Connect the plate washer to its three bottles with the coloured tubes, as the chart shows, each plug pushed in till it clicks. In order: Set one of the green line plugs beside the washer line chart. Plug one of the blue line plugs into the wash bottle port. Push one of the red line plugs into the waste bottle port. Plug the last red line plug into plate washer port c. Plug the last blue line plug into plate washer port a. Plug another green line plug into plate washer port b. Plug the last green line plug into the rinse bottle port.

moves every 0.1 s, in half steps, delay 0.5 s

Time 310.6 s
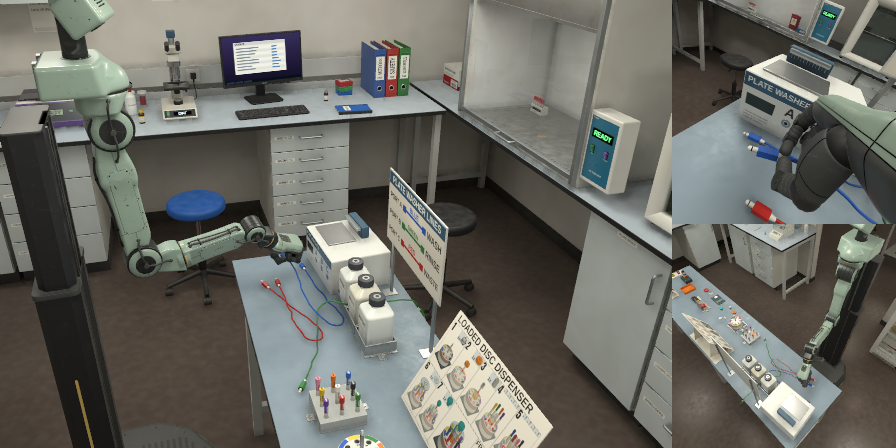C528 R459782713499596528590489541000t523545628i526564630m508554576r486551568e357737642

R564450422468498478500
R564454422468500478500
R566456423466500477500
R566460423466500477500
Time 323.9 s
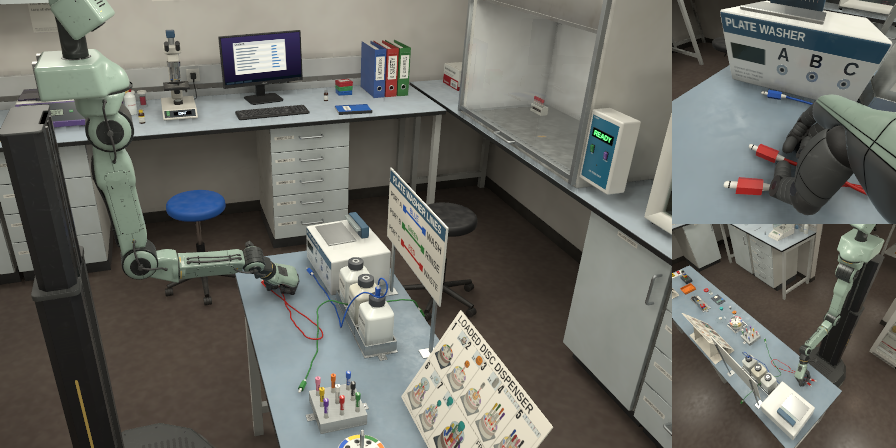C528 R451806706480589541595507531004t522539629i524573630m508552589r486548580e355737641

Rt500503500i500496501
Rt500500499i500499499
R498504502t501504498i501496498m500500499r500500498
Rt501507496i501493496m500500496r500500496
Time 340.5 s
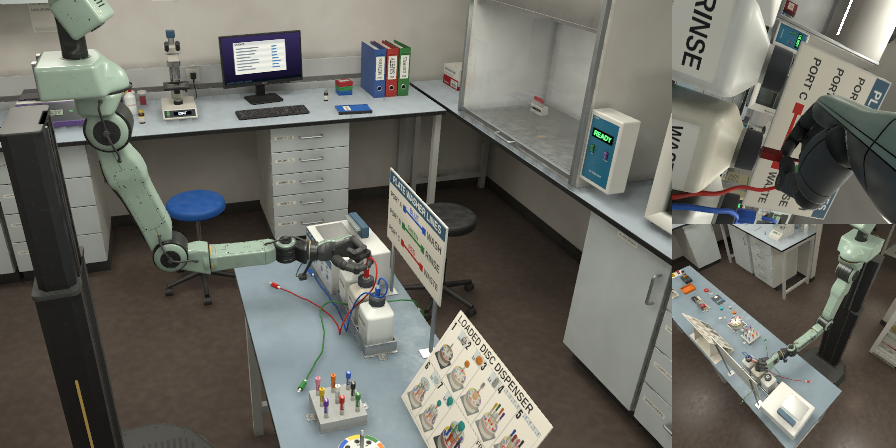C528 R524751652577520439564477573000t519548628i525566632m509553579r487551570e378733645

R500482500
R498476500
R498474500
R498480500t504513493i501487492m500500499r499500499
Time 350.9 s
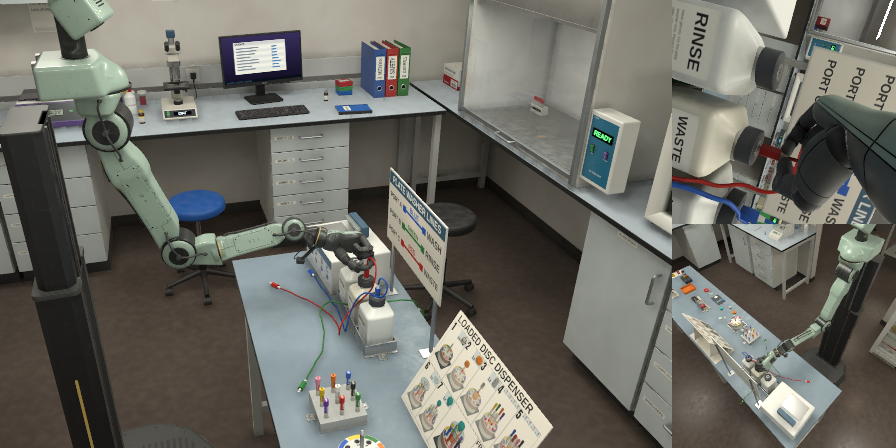C528 R525752652568541439567499574000t521544629i525566631m508554576r487551568e384731646

R498520498
R498510498
R500504498
R500500498
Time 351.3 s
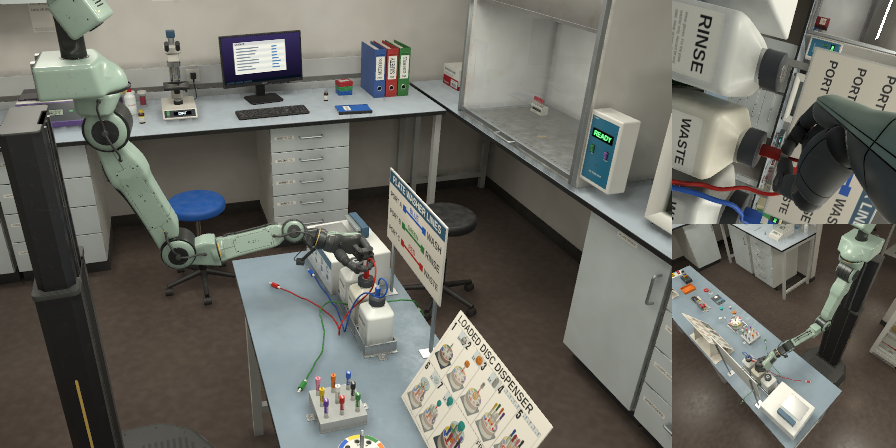C528 R525753652568541440567499574000t521544629i525566631m508554576r487551568e384731646

R498496498
R498494498
hold
hold
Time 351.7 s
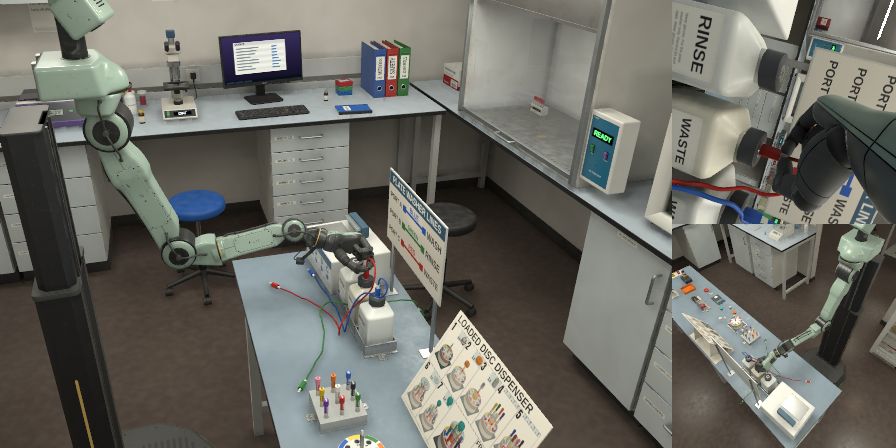C528 R525753652567542439567500574000t521544629i525566631m508554576r487551568e384731646

hold
hold
hold
R498492502
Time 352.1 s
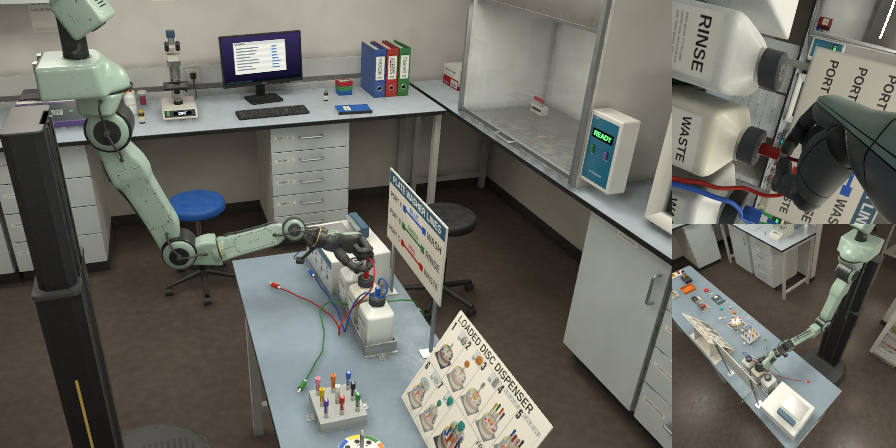C528 R525752652567542439567500574000t522544629i525565631m508554576r487551568e384731646

hold
hold
R498494500
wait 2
R498496500t502516491i503484490
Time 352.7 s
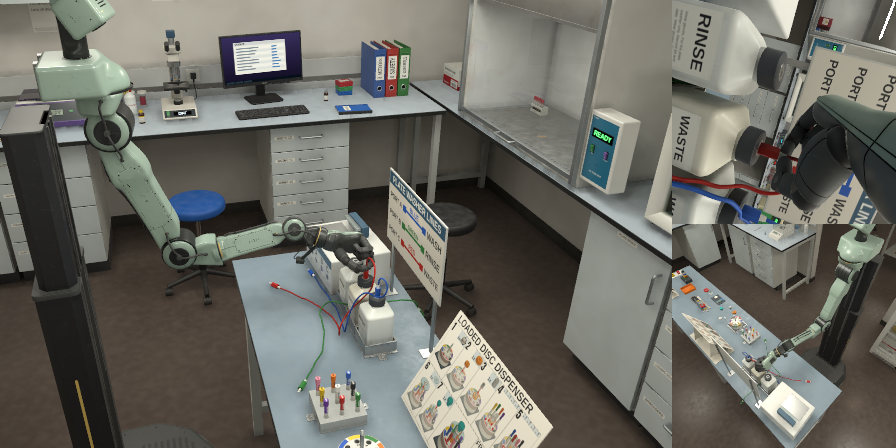C528 R525752652567542439567500574000t523545628i525565631m508554576r487551568e384731646

R498498502t501510494i502491494m500500502r500499503
Rt500500498i500502498m500500507r500497508
R496498504t499494500i498509500m500497510r500498507
R483488513i498509500m500499510r500499507
R466480526502500502500t499495501i499507501r500500505
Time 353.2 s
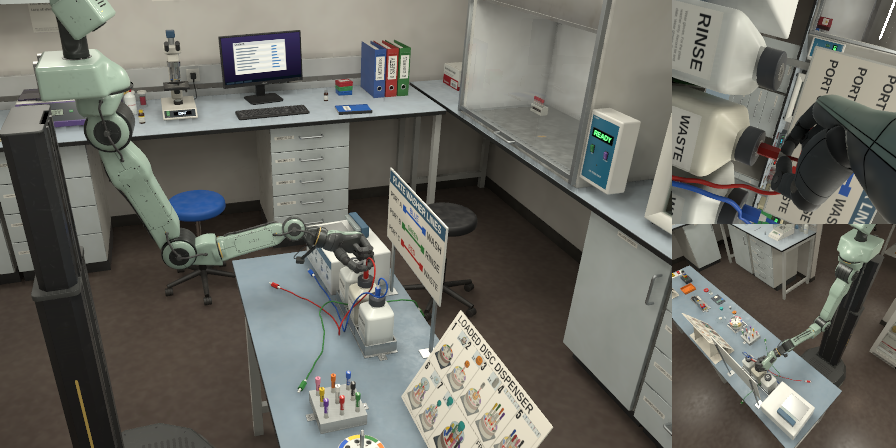C528 R525752652567542439567500574000t523545628i525564631m508554576r487551568e384731646

R449484538509500513500i500502500
R439492544518500523500t500499500m500501502r500500502
R435508545528500534500t500501500i500499500m500500501
R435522543533500543500
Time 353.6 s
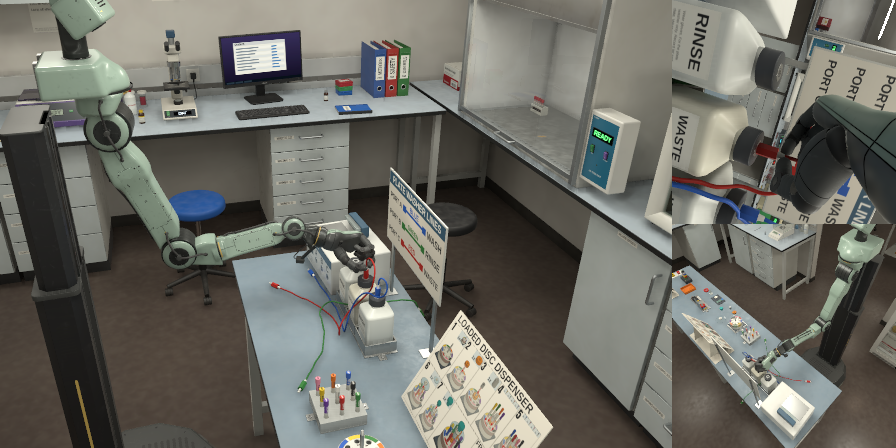C528 R525751652567542439567500574000t523543628i525568630m508552583r487549574e384731646

R435530541537498545500
R435534541537498545500
R435538539537498547500
R435542539537498547500
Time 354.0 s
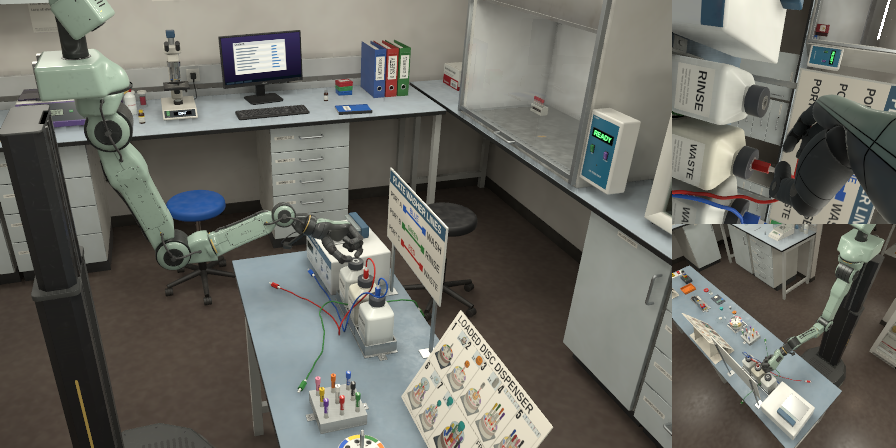C528 R513749661562555444567500575006t522538629i524574630m508552589r487549580e379733647

R437546538535500545500
R439552538535500545500
R439556536535498545500
R439558536535498543500
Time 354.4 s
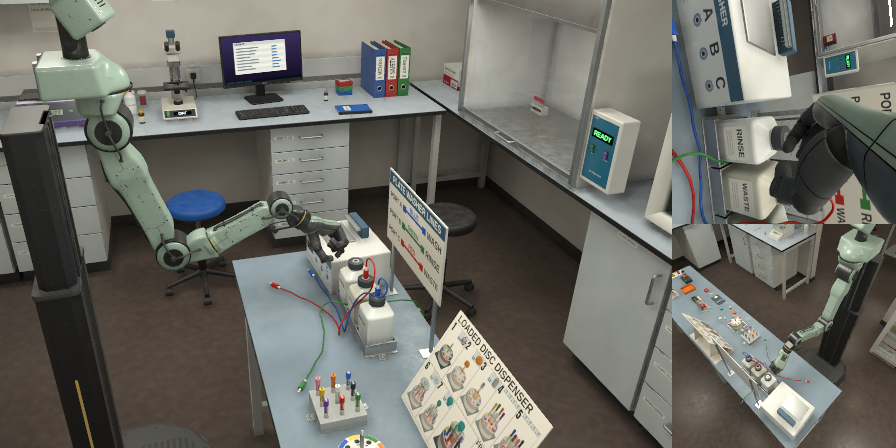C528 R500755670544581461565501576005t522539629i524574631m508552590r487549580e379733646

R441562536535500543500
R441564536535500543500
R443566536533498541500
R446568532531498536500
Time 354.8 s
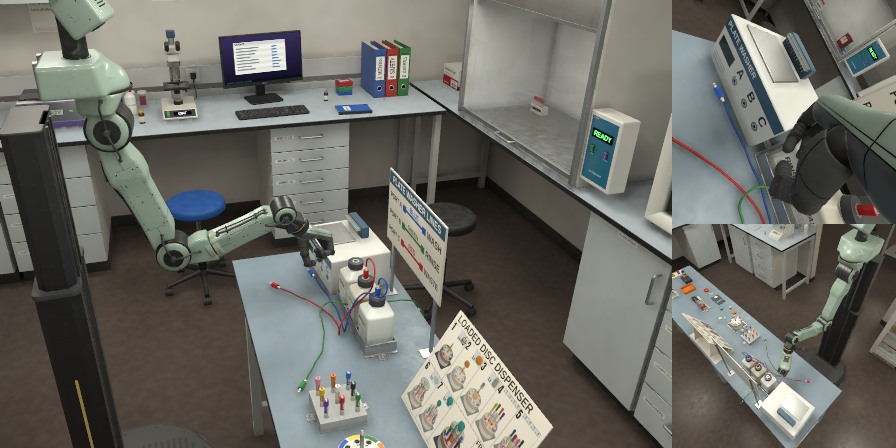C528 R483767681511599488564502577005t522539629i524574631m508552590r487549580e380733645

R452564529526500532500
R460558523520500524500
R473550518511500513500
R481542511
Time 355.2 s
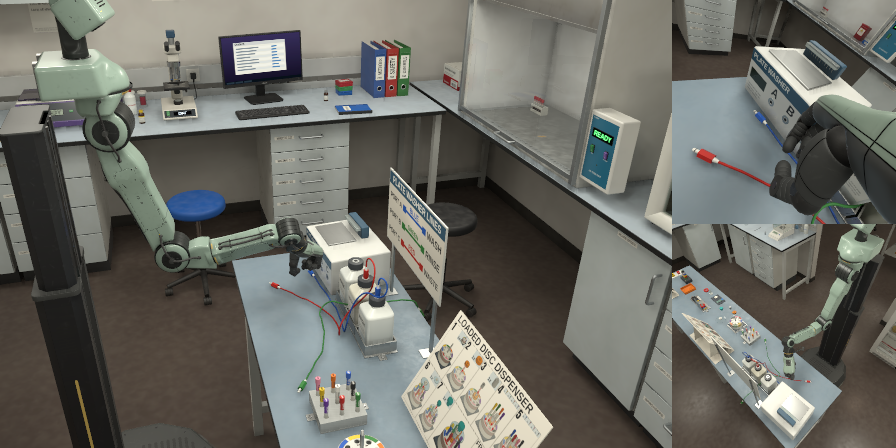C528 R470779690484598511562501578005t522539629i524574631m508552590r487549580e380733643

R492524505502502502500
R496508502
hold
hold
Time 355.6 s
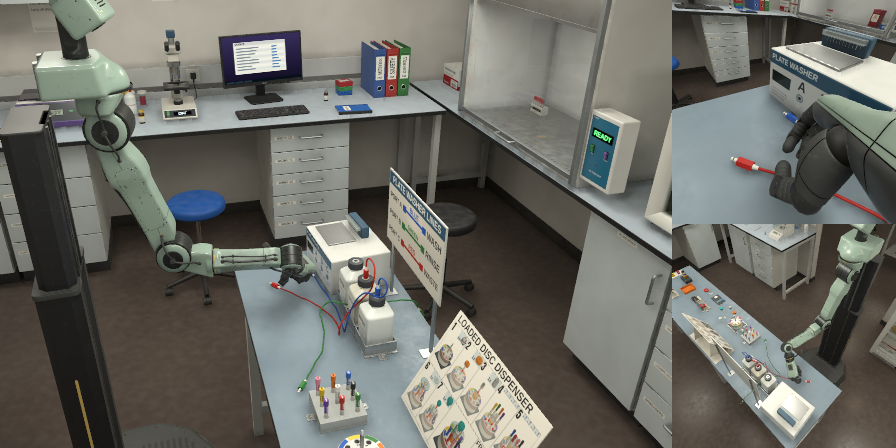C528 R458793697461587529561500579005t522539629i524574631m508552590r487549580e381732643

hold
hold
R500502500
R502504500
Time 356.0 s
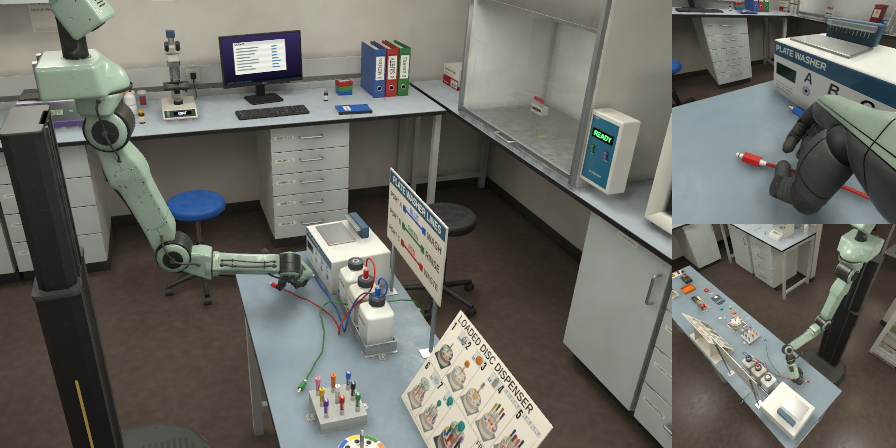C528 R456798699460586531562500579005t522539629i524574631m508552590r487549580e381733643

hold
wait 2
R489508507
R481516513
R477522516
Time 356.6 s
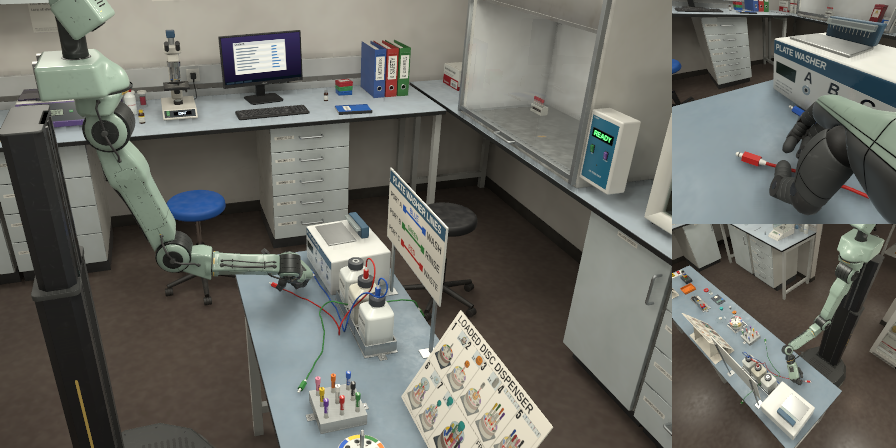C528 R457798699460586531562500579005t522539629i524574631m508552590r487549580e381732643

R479524515
R483524511
R487520509
R491514507
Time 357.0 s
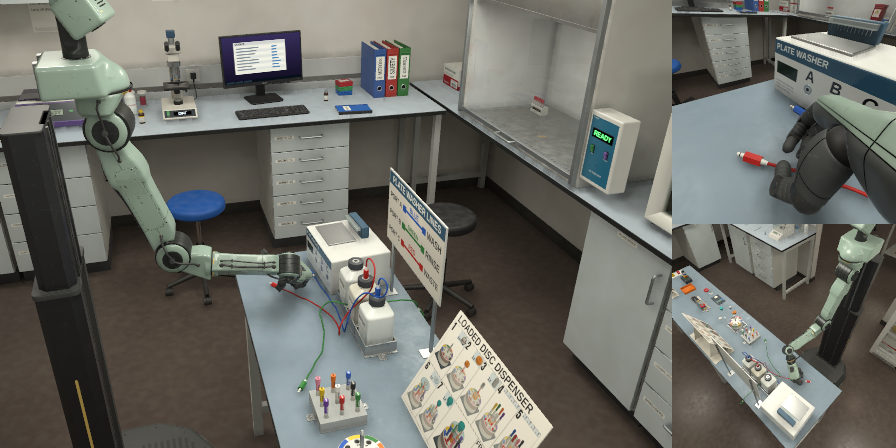C528 R455799700460586531562500579005t522539629i524574631m508552590r487549580e380733643

R496510504
hold
R500504500
hold
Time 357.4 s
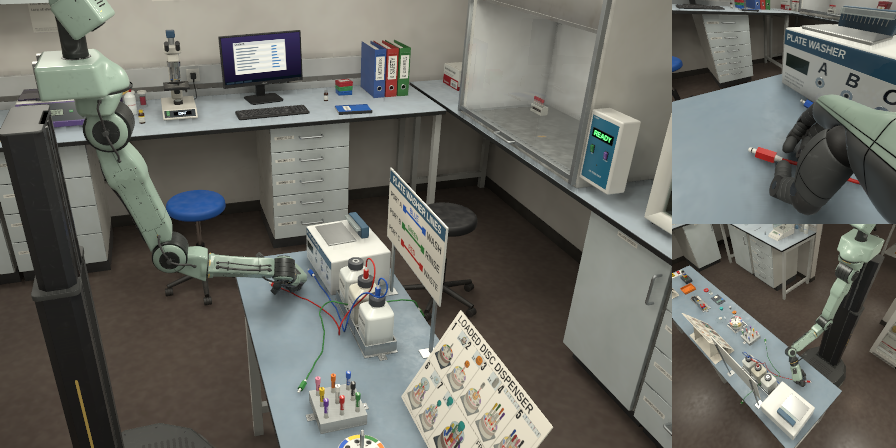C528 R451804703460586531562500579005t522539629i524574631m508552590r487549580e378733644

Rt500499501
Rt500500501i500498500
Rt500503500i501495500
Rt500504500
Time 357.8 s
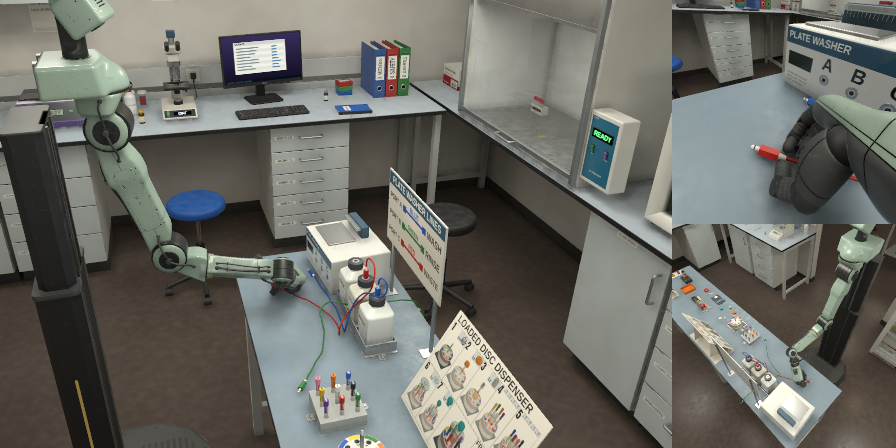C528 R450806703460586531562500579004t522540628i524574631m508552590r487549580e377733644

Ri500495500
Rt499503500i500495500
Rt499498500i500499500
Rt500505498i501495497m500500498r500500498
Rt500511495i502490494m500499496r500500496
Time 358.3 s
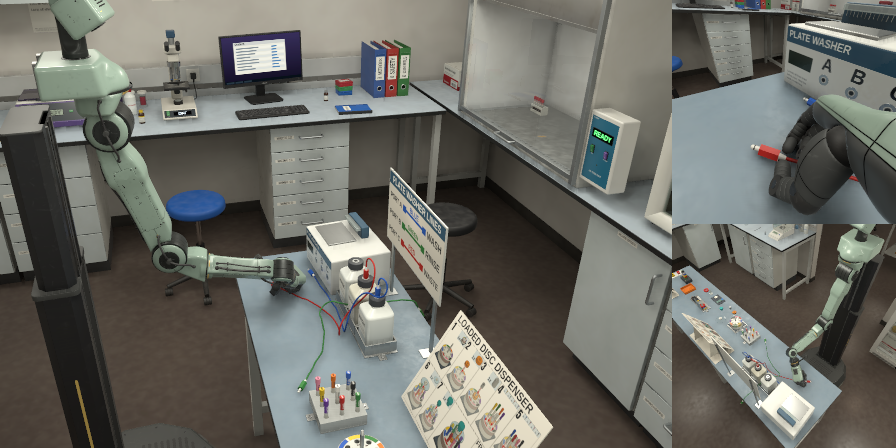C528 R451806703460586531562500579003t523540628i524572631m508552590r487549580e377733644

Rt501515493i503486492
Rt501511495i502489495m500500496r500500496
R500498500t501512494i502489494m500500496r500500497
R500476500t501513494i502488493m500500496r500500497
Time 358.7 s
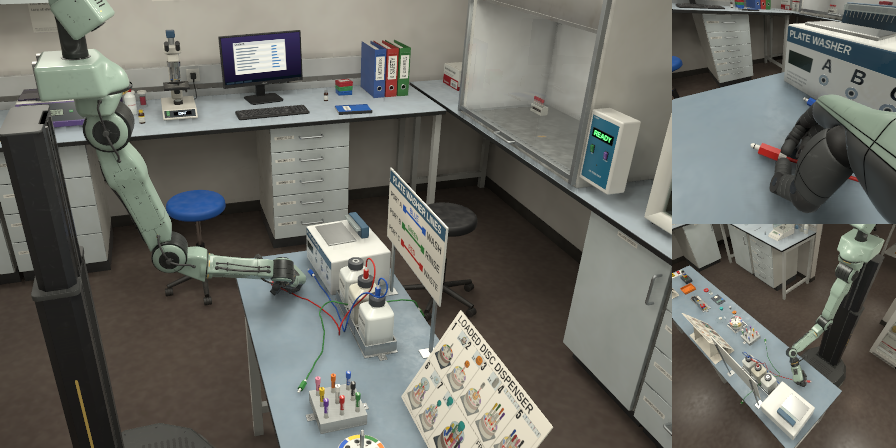C528 R451806703460586531562500579000t523543629i524567631m508552590r487549580e377733644

R500452500500504500500t501512495i502489494m500500496r500501497
R504442496498520500500t500507497i500493497m500500496r500501497
R507446492494540502500t501508496i498492496m500500496r500501497
R511466491494554502500t502510495i502490494m500501497r500501497
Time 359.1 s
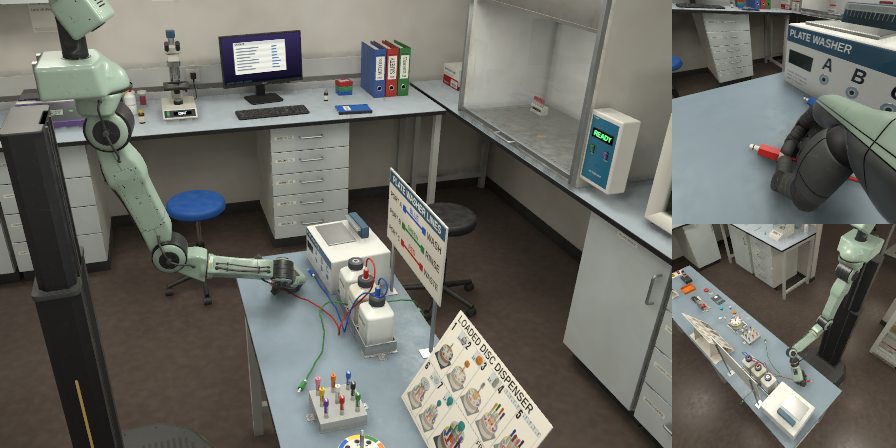C528 R450806703460586531562500579000t523545627i525565629m508552585r487549575e377734644

R513490489494560502500t503513494i503488493
R513500489494560502500t503514493i503486492m500502499r500501498
R513502491494556500500r500501499
R511502493494552500500m500501499
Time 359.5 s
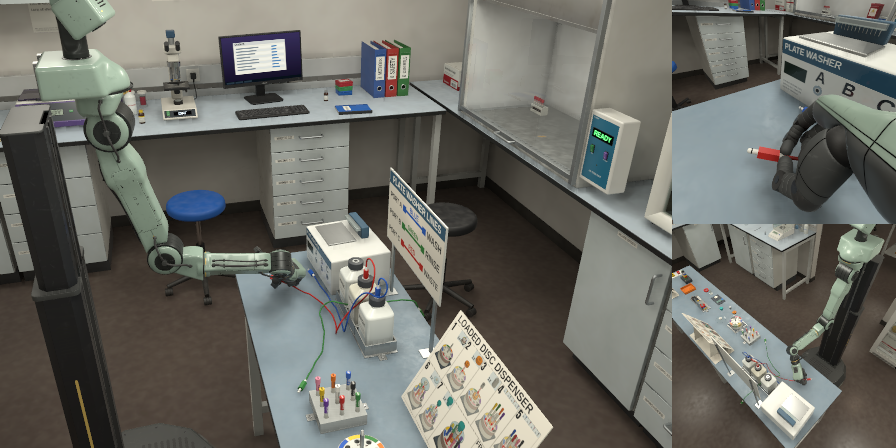C528 R451798703463587533567501574000t521546628i525565630m508552580r487550571e372735643

R511502493494548500500
R510500495494546500500
R508500495494546500500
R510502495494546502500
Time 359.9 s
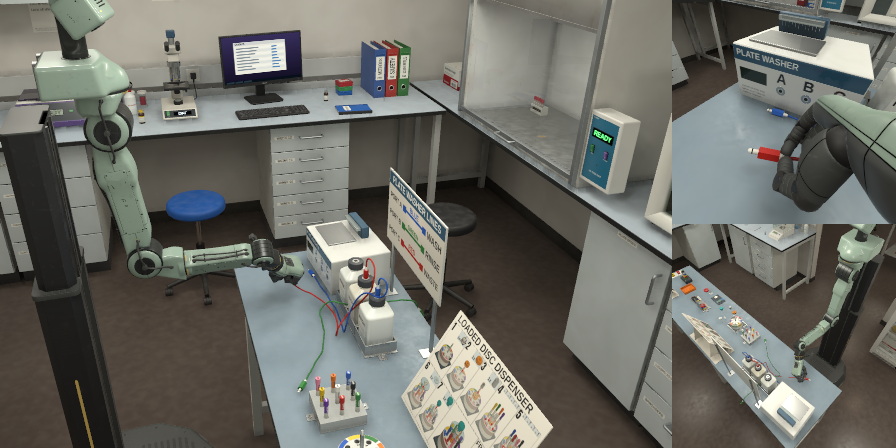C528 R454793701477588541592505540000t521546628i525565630m508553577r487551568e358737641

R510502495494546502500
R510500497494546500500
R510500497494548500500
R510502495494550502500
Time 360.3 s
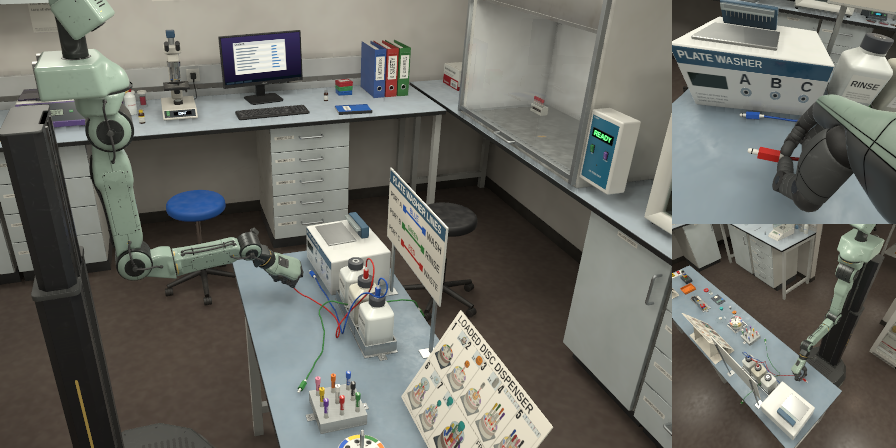C528 R457793700493590543600507503000t521546628i525564630m508554576r487551568e351737639

R512502495494554502500
R516502495492560501500
R518502495492566503500
R518502497492568503500
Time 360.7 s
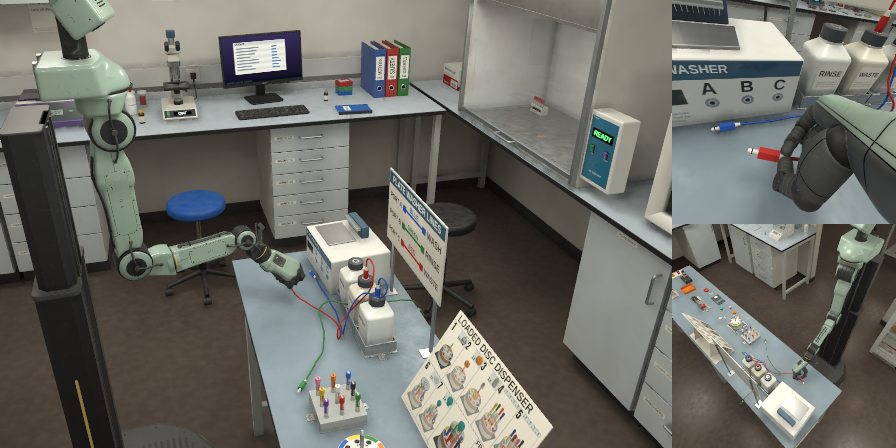C528 R460794698507592539595507468000t521546628i525564630m508554576r487551568e351737639

R520500497492566503500
R526500500492562503500
R534500504492552503500
R541500511496528504500
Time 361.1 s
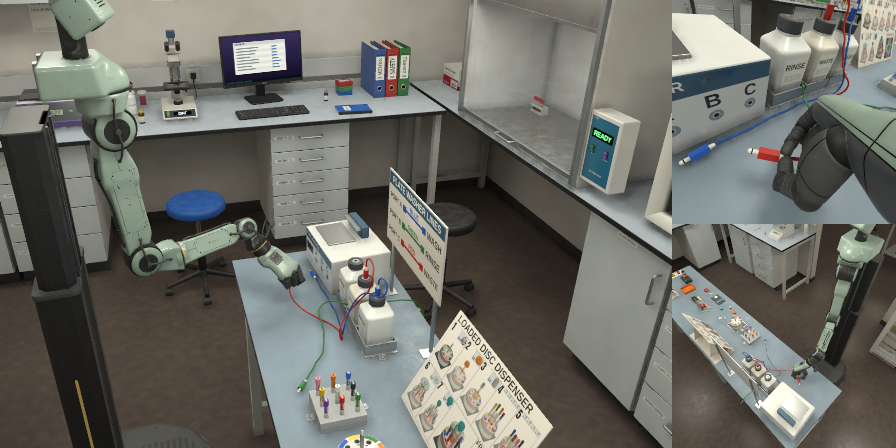C528 R463794696521593530574505432000t521546628i525564630m508554576r487551568e358737645

R537500513
R520500505
Ri503487492
R498498500500500500500t503509496i502491495r500501499
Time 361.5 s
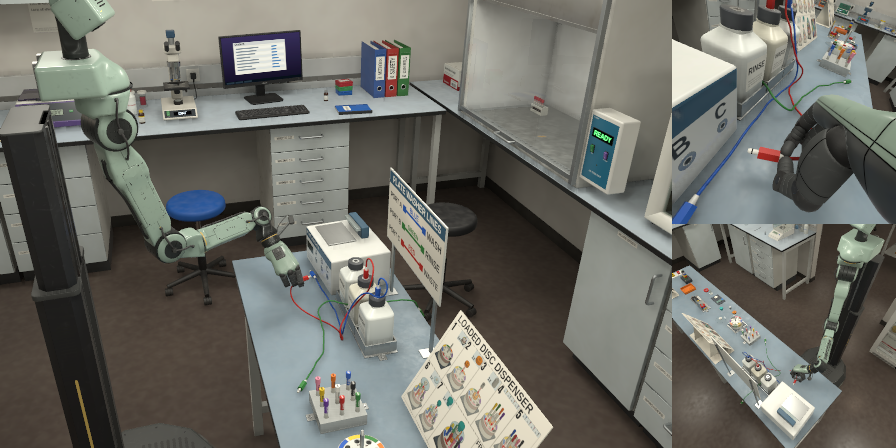C528 R469794695531594512532501405000t521546628i525564630m508554576r487551568e373733659

Rt502506498i501494497
hold
R504502500500502500500i501493496
R508502501500506500500t502507497
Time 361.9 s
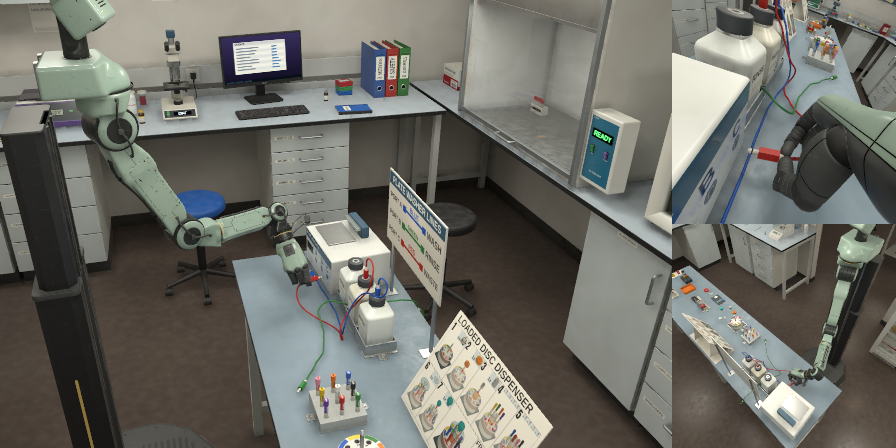C528 R476794697531595506520500402000t521546628i525564630m508554576r487551568e383728667

R512502503500510498500
R512502503500510498500
R512502503500508498500
R512500503
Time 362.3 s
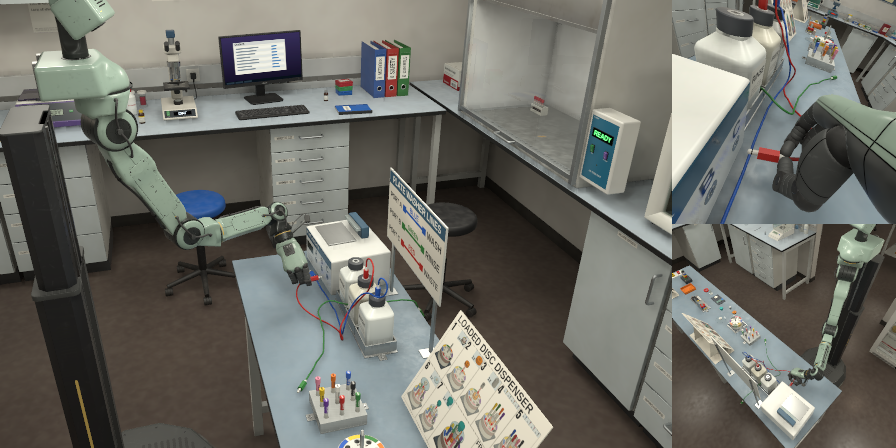C528 R476794697531595506520500402000t521545628i525565631m508554576r487552567e383728667

R512498505
R510500503
R508500503
R506498502
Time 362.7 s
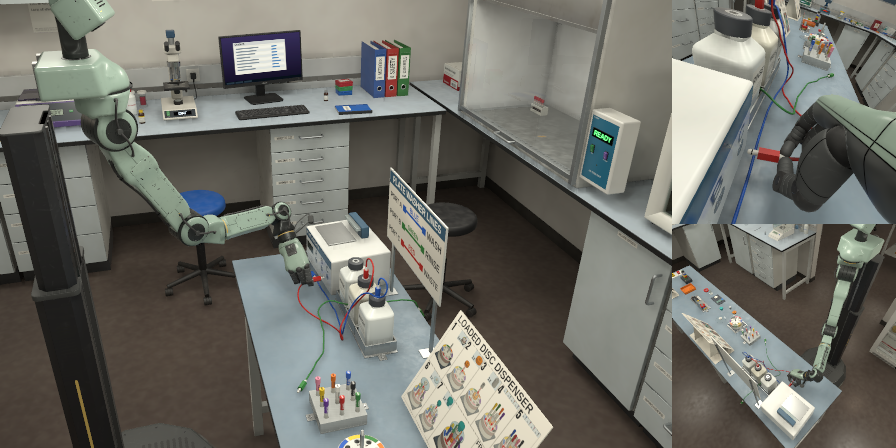C528 R478795697532595504514500401000t521545628i525565631m508554576r487552567e387725670

R508498503t503508496i502491495r500499501
Rt503510495i502490494
Rt503511495i502489494
Rt504512494i503488493
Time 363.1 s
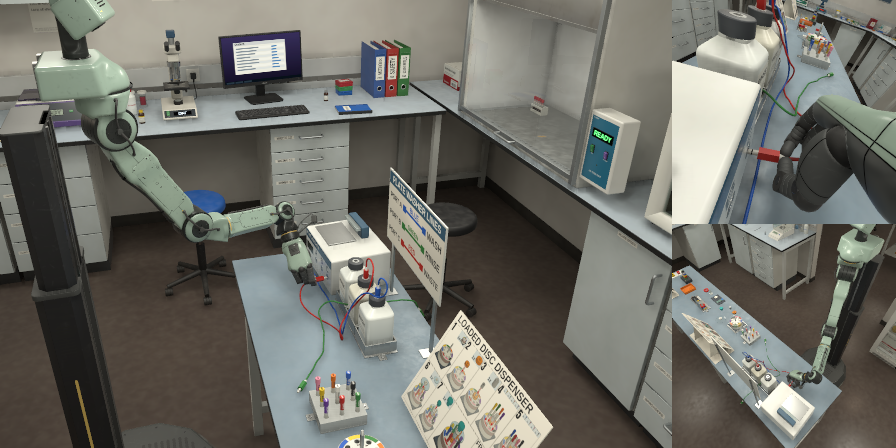C528 R480795698532595504513500401000t521545628i525565631m508554576r487552567e389724672

Rt504514493i503486492
R502500502i503486491
R496500500
R492500497
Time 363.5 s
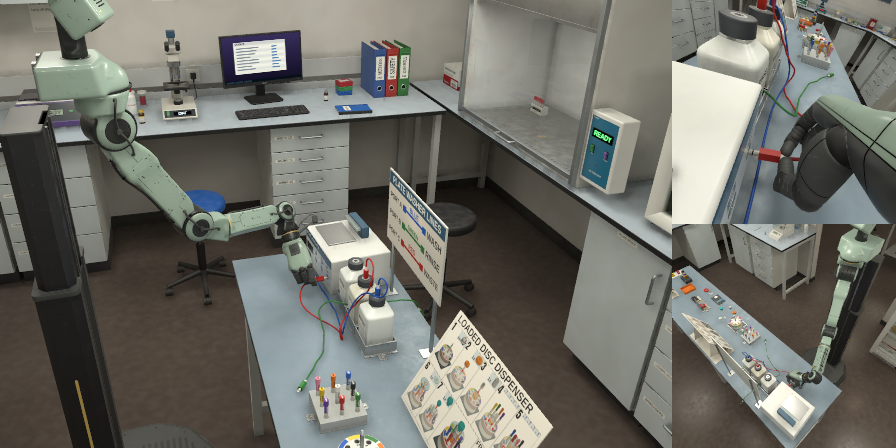C528 R481795698532595504513500401000t520545628i525565631m508554576r487552567e390723672

R488498495t503513494i502488493
R488498495t503508496i502491495r500501499
R492500497t502506497i499493496
hold
Ri500493496
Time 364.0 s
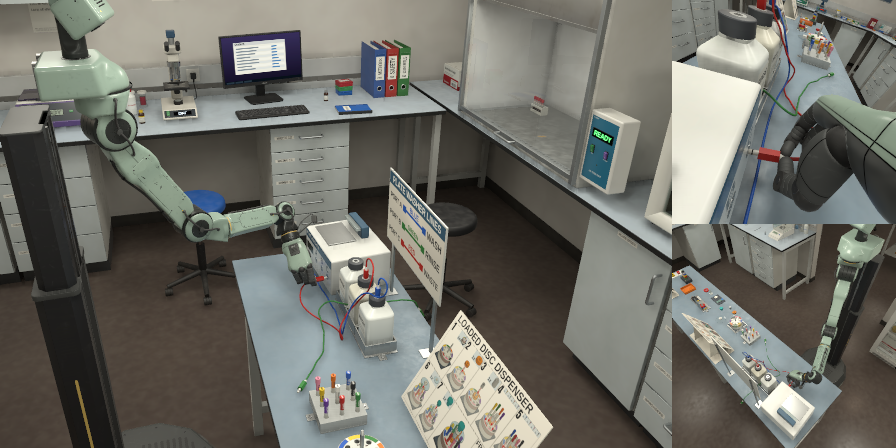C528 R480795698533594504513500401000t521546628i525564631m508554576r487551568e389724671

hold
R500498500500502502500
R500496502500508504500
R502496502498512506500
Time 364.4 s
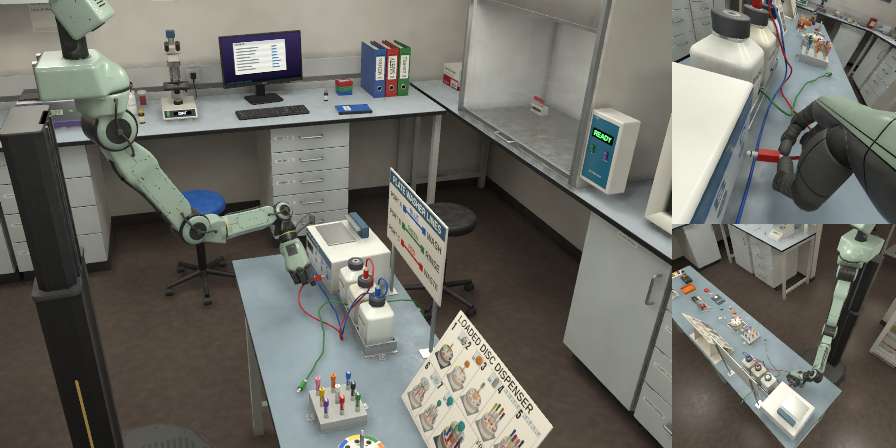C528 R478794697533594504513500401000t521546628i527564631m508554576r487552567e387725670

R502498502497512508500
R504498504498508506500
R508498505
R510498503500502502500
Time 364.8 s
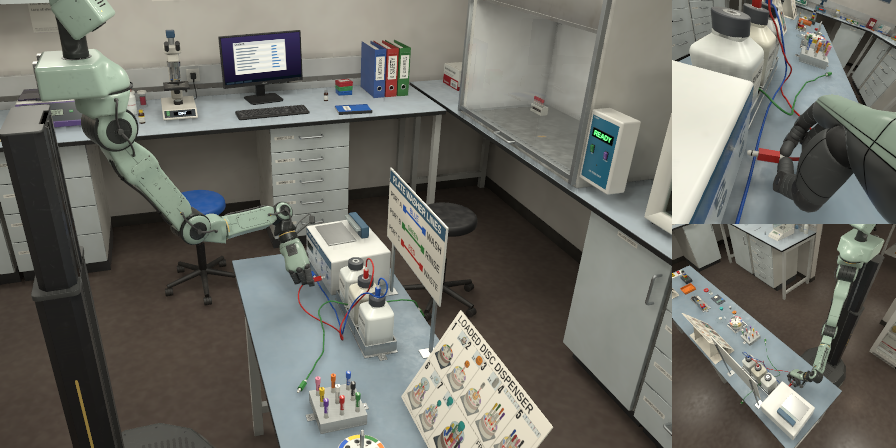C528 R478795697532595504512500401000t520545628i525564631m508554576r487552567e388725670

R510498503
R508498503
R506500502
hold
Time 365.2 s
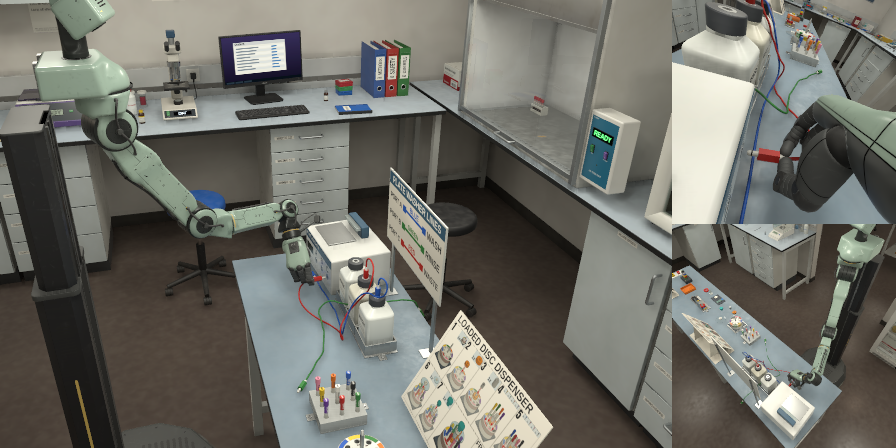C528 R479794697528596500504499400000t520545628i525564631m508554576r487552567e393721674

hold
R502500500t503509496i501491495r500499501
Rt503507497i501493496
hold
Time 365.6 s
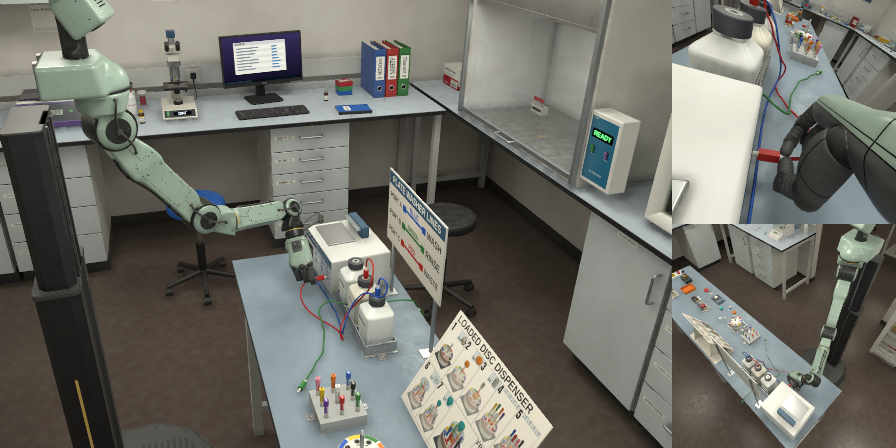C528 R480794698527596499503498400000t520545628i525564631m508554576r487552567e395719676

R506500502t503508497i502492496
R516500505t503509496i501491495
R524498508t503511495i501489494
R525498508t504512494i502488493
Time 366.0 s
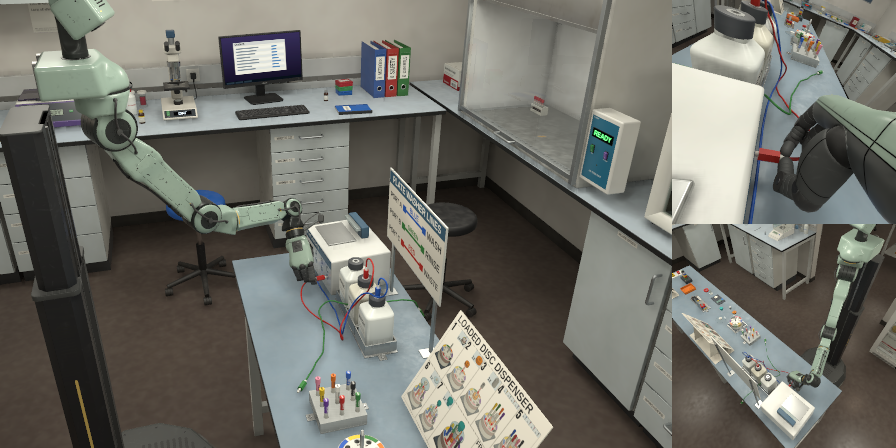C528 R481794698527596500503499400000t520545628i525564631m508554576r487552567e396719676

R525498510t505513494i503487492
R523498510t506514493i503485491
R518500507
hold
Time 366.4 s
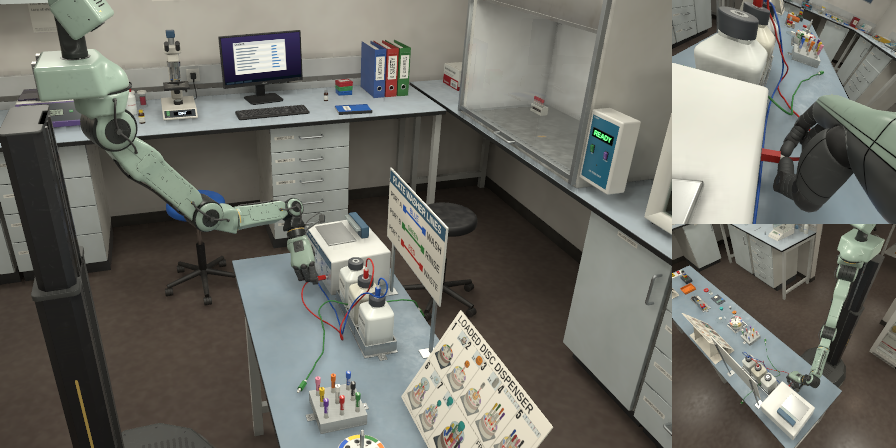C528 R482794699527596499503498400000t520546628i525565631m508554576r487551568e397718677

hold
R512500505
R506498504
R502498502
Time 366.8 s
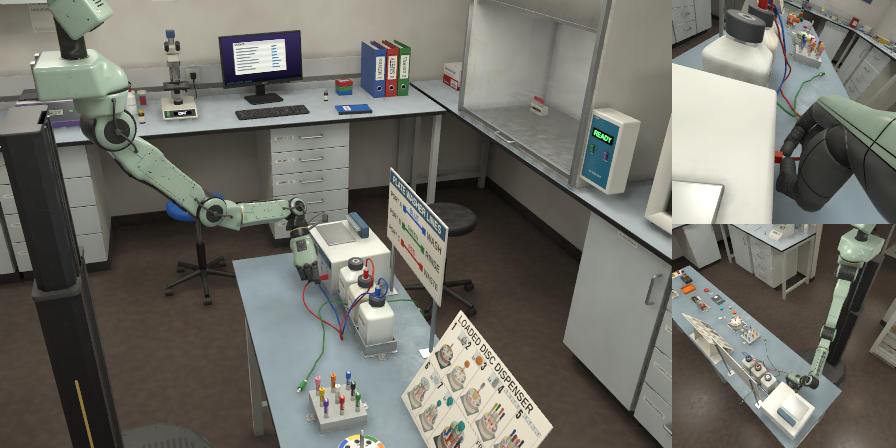C528 R484794699527596499503498400000t518547628i525565631m508554576r487551568e400715679

R498500500
R496500500
R494500500
hold
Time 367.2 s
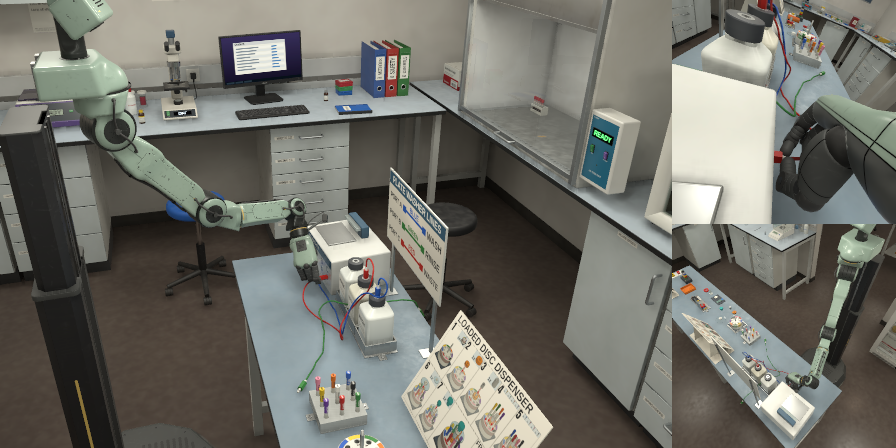C528 R484794699528596499503498400000t518547628i525565631m508554576r487551568e400715679

hold
hold
R498500500t504506497i501494494m500499503r500499502
R500500500t504492500i499510498m500498508r500497507
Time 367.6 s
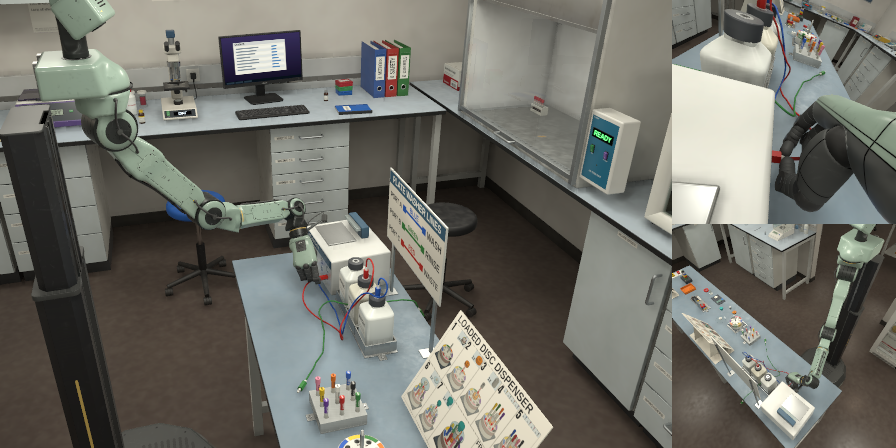C528 R484794699528596500503499400000t519547628i526564631m508554576r487551568e399716678

R498496500t502482501i497522500m500499508r500498508
R494478502t502480501i497521500m500500507r500499507
R486464505500498498500t502483501i498513500m500500507r500500506
R476470526501488490500t501494500
R466486550503478482500t500499500
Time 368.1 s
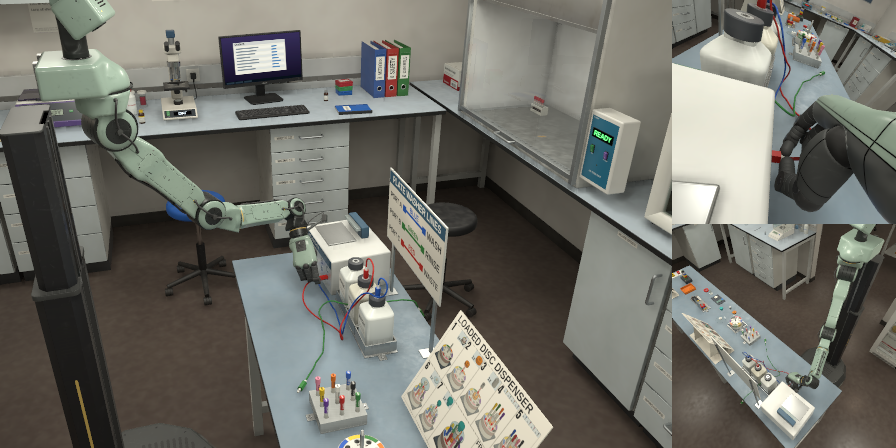C528 R484794699527596499503499400000t519546628i526565631m508553578r487551569e399716678

R463506571504472478500
R464520582506470476500t500501500
R470528576508472478500
R480528561507476484500
